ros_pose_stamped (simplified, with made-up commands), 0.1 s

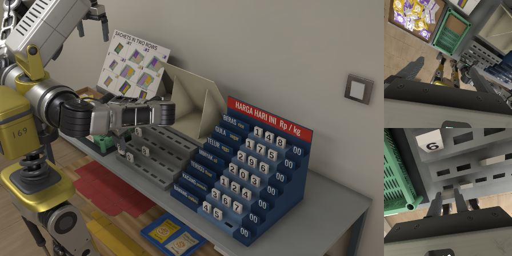R 339 31 77, 16 0 -99, 1 -100 0, 29. L 403 220 469, 0 0 -100, 30 -95 0, 110. Base. Camera -445 -1208 1043, 59 61 -53, 71 -70 -2
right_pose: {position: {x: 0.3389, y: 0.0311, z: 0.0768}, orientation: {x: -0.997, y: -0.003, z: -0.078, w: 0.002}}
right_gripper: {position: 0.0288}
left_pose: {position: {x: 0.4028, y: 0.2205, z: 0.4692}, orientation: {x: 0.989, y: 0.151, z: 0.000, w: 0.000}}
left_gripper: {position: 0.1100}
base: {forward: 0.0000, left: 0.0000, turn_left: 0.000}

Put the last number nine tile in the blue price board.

right_pose: {position: {x: 0.3259, y: 0.0186, z: 0.1048}, orientation: {x: -0.997, y: -0.003, z: -0.077, w: 0.001}}
right_gripper: {position: 0.0189}
left_pose: {position: {x: 0.4030, y: 0.2203, z: 0.4690}, orientation: {x: 0.989, y: 0.151, z: 0.000, w: 0.000}}
